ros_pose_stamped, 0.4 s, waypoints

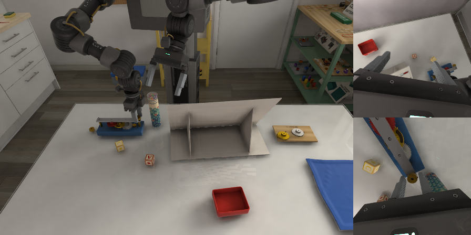R 418 -71 89, 0 0 -100, -100 3 0, 34. L 530 116 349, 56 -18 -81, -30 -95 0, 110. Base. Camera 1126 356 758, -72 -24 -65, -27 96 -5
right_pose: {position: {x: 0.4177, y: -0.0707, z: 0.0886}, orientation: {x: 0.696, y: -0.718, z: 0.000, w: 0.001}}
right_gripper: {position: 0.0340}
left_pose: {position: {x: 0.5300, y: 0.1165, z: 0.3486}, orientation: {x: 0.940, y: -0.146, z: 0.304, w: 0.046}}
left_gripper: {position: 0.1100}
base: {forward: 0.0000, left: 0.0000, turn_left: 0.000}

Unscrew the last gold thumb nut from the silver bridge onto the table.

right_pose: {position: {x: 0.4178, y: -0.0706, z: 0.0884}, orientation: {x: 0.713, y: -0.701, z: 0.000, w: 0.001}}
right_gripper: {position: 0.0160}
left_pose: {position: {x: 0.5298, y: 0.1163, z: 0.3488}, orientation: {x: 0.940, y: -0.146, z: 0.304, w: 0.046}}
base: {forward: -0.0005, left: 0.0000, turn_left: 0.000}
